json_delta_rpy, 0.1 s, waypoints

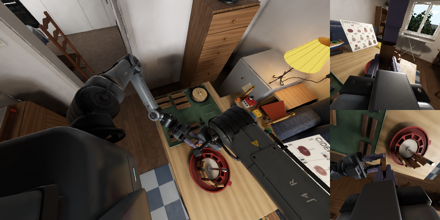R 380 91 285, 0 0 -100, 53 -85 0, 11. L 374 100 217, 53 -85 0, -85 -53 0, 33. Base. Camera 180 59 824, 14 42 -90, 95 -32 0

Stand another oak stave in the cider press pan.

{"right": {"position": {"x": 0.1, "y": -0.1, "z": -0.4}, "rotation": {"roll": -0.2, "pitch": 0.1, "yaw": 0.2}, "grip": 0.00}, "left": {"position": {"x": -0.3, "y": -0.3, "z": 0.4}, "rotation": {"roll": 0.4, "pitch": 0.2, "yaw": 0.2}, "grip": 0.53}, "base": {"forward": 0.0, "left": 0.1, "turn_left": 0.0}}
